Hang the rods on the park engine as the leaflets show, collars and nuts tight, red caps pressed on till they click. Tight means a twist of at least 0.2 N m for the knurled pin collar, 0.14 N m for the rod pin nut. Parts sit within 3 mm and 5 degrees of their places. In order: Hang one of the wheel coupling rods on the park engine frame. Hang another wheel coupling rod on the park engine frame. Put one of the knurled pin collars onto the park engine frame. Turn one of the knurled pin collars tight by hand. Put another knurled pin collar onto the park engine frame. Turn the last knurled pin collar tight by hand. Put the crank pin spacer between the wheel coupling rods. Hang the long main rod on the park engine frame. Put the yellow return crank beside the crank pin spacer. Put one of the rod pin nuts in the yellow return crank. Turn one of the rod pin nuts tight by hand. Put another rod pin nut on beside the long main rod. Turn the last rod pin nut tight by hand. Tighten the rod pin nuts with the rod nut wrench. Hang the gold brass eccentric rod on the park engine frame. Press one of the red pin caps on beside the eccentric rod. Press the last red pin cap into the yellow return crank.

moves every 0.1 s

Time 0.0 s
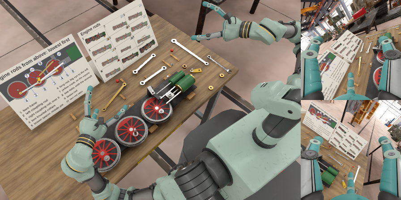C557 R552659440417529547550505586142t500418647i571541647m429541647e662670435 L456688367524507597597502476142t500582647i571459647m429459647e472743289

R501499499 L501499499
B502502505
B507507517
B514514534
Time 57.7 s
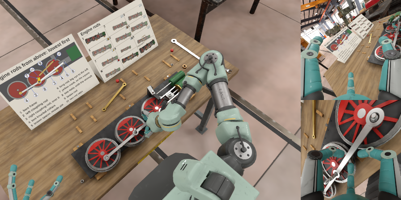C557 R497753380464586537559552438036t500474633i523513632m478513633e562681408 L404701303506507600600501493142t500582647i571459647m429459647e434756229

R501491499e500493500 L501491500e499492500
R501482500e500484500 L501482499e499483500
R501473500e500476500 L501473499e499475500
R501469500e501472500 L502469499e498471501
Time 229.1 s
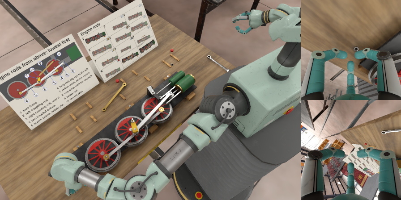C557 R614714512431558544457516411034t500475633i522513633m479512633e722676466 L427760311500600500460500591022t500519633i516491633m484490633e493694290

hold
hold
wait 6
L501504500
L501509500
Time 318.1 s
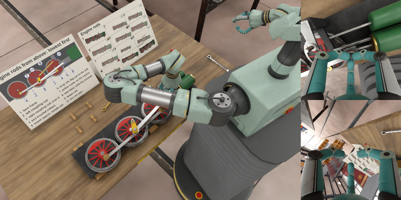C557 R614714513431558544456516411034t500475633i522513633m479512633e722675465 L524745418500600499558501581008t500512632i511495632m490494631e469675376

L500500498500573499500
L500500498500572500500
L500500498500572500500
L500500498500572500500
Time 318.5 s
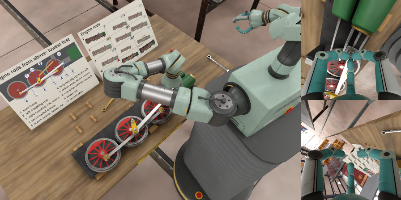C557 R614714513431557544456516411034t500475633i522513633m479512633e722675465 L524745418500600500600500504008t500512632i511494632m490494631e470668377

L500500498500572500500
L500500498500559500500t500498499i496502498m502502499
Lt500501500i500501500m500501500
L500500498500509500500t500502500i501499500m499499500
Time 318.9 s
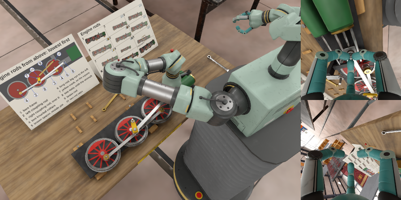C557 R615714513431557544456516411034t500475633i522513633m479512633e722675465 L524745418499600500582500443008t500512632i511494632m490493631e471663379

L500500498500488500500t500503500i503499500m497498500
L500500498500467500500
L500499499500449500500t500502500i502499500m498499500e498511498
L500499499500435500500
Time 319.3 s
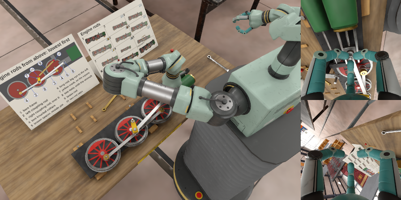C557 R614714513431558544456516411034t500475633i522513633m479512633e722675465 L524745418500600499593500463015t500515632i513493632m487492631e470666378

L500499499500427500500m501500500
L500499499500425500500
L500499499501424500500m500501500
L499499499501424501500
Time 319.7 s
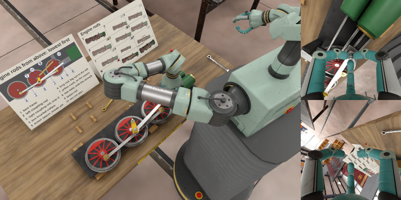C557 R614714513431558544457516411034t500475633i522513633m479512633e722675465 L524745418500600499590500543015t500516632i514493632m488492631e470672376

L500499499500423500500t500501500m499500500
L500499499500423500500m499499501
L500499499500423500500
L500499499500424500500
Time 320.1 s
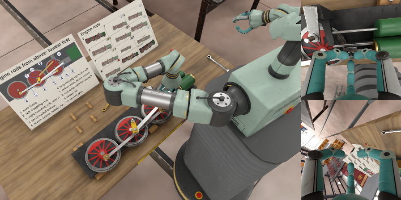C557 R614714513431558544457516411034t500475633i522513633m479512633e722675465 L524745418500600499525500597016t500516632i514493632m487492632e469679375

L500499499500424500500i501499501
L500499499500424500500
L500499499500424501500e501519498
L500499498500424501500
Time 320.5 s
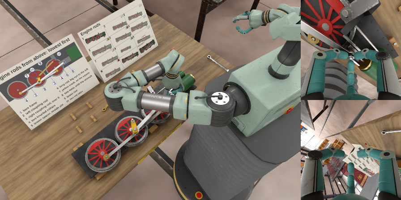C557 R614714513431558544457516411034t500475633i522513633m479512633e722675465 L524745418501600500443501582017t500516632i514492633m486492632e470686373

L500499499500424501500
L500499499500424500500t500500501
L500499499500424500500
L500500499500434500500t500495501i495502500m504503501
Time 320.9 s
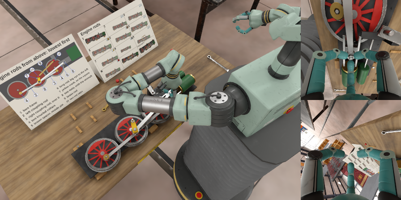C557 R614714513431558544456516411034t500475633i522513633m479512633e722675465 L524745418500600500402500522017t500517632i514492633m486492632e471693373

L500500498500452500500t500495500
L500499498500471500500t500495500i495503500
L500499498t500500499m500500499
Lt500498498i497502498m504502497
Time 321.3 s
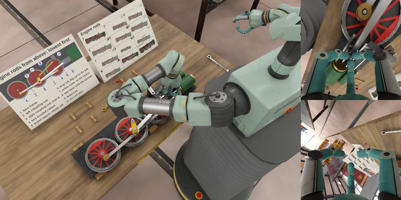C557 R614714513431558544456516411034t500475633i522513633m479512633e722675465 L524745418500600500405500468010t500513633i511494634m488493634e472697372

Lt500496497i495503496m506504495
Lt500495497i494503495m507505495
Lt500497498i496502496m506504496
L500499499501502500500i496502497
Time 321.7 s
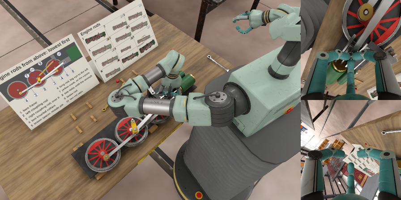C557 R614714513431558544456516411034t500475633i522513633m479512633e722675465 L524745418500600500406500467009t500512632i510494632m489493633e472697372

L500499499501512500500
L500499499500525500500
L500499499500542500500
L500499499500556500500
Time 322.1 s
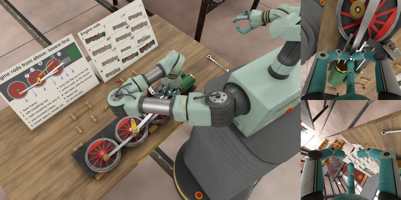C557 R614714513431558544456516411034t500475633i522513633m479512633e722675465 L524745418500600500401500489009t500513632i510494632m489493632e471695373

L500499499500565500500
L500500499500569500500t500496498m505504496
L500500499500570500500t500495497i494502496m506505495
L500500499500571500500
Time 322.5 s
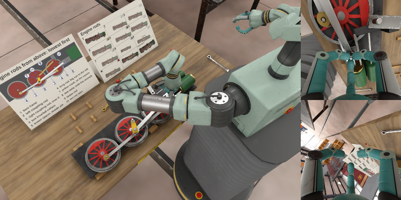C557 R614714513431558544456516411034t500475633i522513633m479512633e722675465 L524745418500600500420500560008t500513632i510495632m490494632e470688373

L500499499500571500500
L500499499500571500500
L500499499500571500500
L500499499500571500500
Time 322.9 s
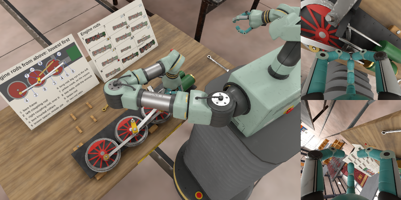C557 R614714513431558544456516411034t500475633i522513633m479512633e722675465 L524745418500600500487500599008t500512632i510495632m490494632e469682374

L500499499500571500500
L501499498500571499500
L501500498500571499500e500478505
L501500498500571500500
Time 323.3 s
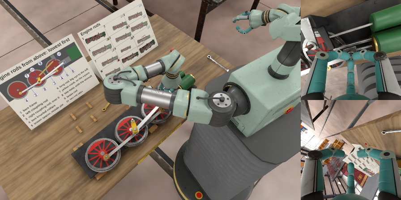C557 R614714513431558544456516411034t500475633i522513633m479512633e722675465 L524745418500600500562500578008t500512632i510494632m490494632e469675376

L500500498500570500500
L500499498500570500500
L500499498500571500500
L500500498500571500500
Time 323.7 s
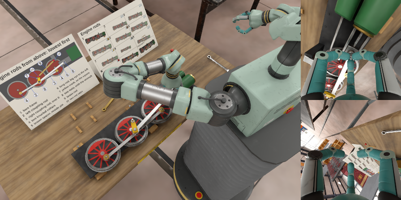C557 R614714513431558544456516411034t500475633i522513633m479512633e722675465 L524745418500600500598500520008t500512632i511494632m490494632e470669377

L500500498500571500500
L500500498500567500500t500497498i494502497m504505497
L500500498500547500500t500499499i498501499m501502499
L500499498500522500500t500501500i501500500m499500500
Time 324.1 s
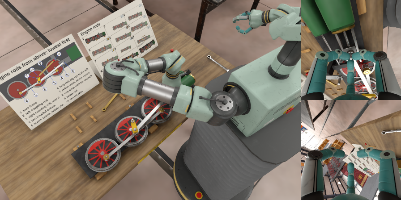C557 R614714513431558544456516411034t500475633i522513633m479512633e722675465 L524745418499600500584501446008t500512632i511494632m490494632e471663379

L500500498500497500500t500502500i502499500m498499500
L500500498500478500500t500504500i503499500m497498500
L500500499500457500500t500503500
L500499499500441500500i502499500
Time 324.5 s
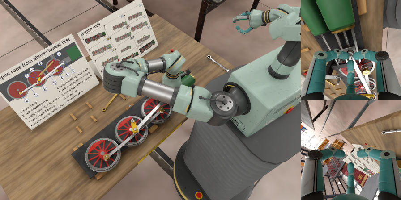C557 R614714513431558544456516411034t500475633i522513633m479512633e722675465 L524745418499600500589500454014t500515632i513493632m487492632e470665378

L500499499500430500500
L500499499500426500500
L500499499500424500500e498519496
L500499499501424500500
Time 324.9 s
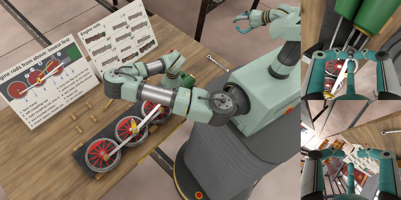C557 R614714513431558544456516411034t500475633i522513633m479512633e722675465 L524745418500600499595500532016t500516632i514492632m487492632e470671377

L500499499501424500500
L500499499500424500500t500501501
L499499499500424500500m499500501
L499499499500423500500i500499501
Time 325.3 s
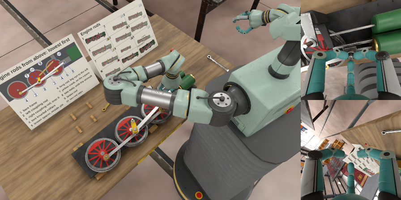C557 R614714513431557544457516411034t500475633i522513633m479512633e722675465 L524745418501600500538500592016t500516633i514492632m487492632e469678375

L500499498500423501500
L500499498500424501500
L501499499500424500500
L500499499500424500500
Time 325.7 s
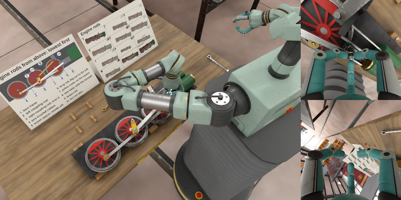C557 R614714513431558544456516411034t500475633i522513633m479512633e722675465 L524745418500600500455500589017t500516633i514491633m486492633e470685374

L500499499500423500500e502519498
L500500499500424500500
L500500499500424500500
L500499499500427500500t500495500i496503500m504502500
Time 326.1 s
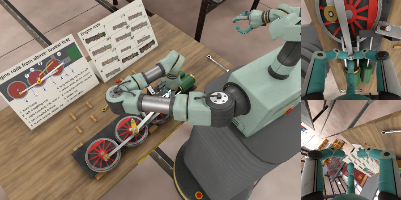C557 R614714513431558544456516411034t500475633i522513633m479512633e722676465 L524745418500600500403500524017t500516633i514491633m486492633e470692373

L500499499500443500500i495503500m505503500
L500499499500462500500t500495500
L500499498500480500500t500500499m501501499
Lt500498498i497502497m503502497
